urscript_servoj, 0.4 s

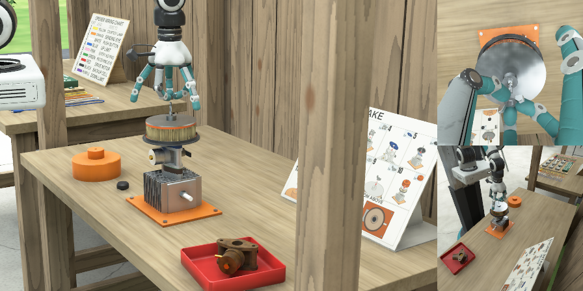R joints 6 14 125 0 41 -49, 473 -42 1028, -1 0 -100, 74 68 0, 12, tips 0 -13 132, 90 -29 145, 9 12 132, -8 12 132, -90 -29 145. Torso joints 762. Base. Camera 31 -1671 1395, 32 91 -28, 94 -33 0
servoj([0.1039, 0.2430, 2.1901, 0.0014, 0.7132, -0.8476])
rq_move(235)
set_thumb([0.000, -0.013, 0.132])
set_index([0.090, -0.029, 0.145])
set_middle([0.009, 0.012, 0.132])
set_ring([-0.008, 0.012, 0.132])
set_little([-0.090, -0.029, 0.145])
set_torso([0.762])
set_base([0.000, 0.000, 0.0000])

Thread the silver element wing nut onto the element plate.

servoj([0.1011, 0.2531, 2.1922, 0.0012, 0.7010, -0.8446])
rq_move(255)
set_thumb([0.000, -0.009, 0.130])
set_middle([0.007, 0.010, 0.131])
set_ring([-0.007, 0.009, 0.131])
set_base([0.000, 0.000, 0.0003])
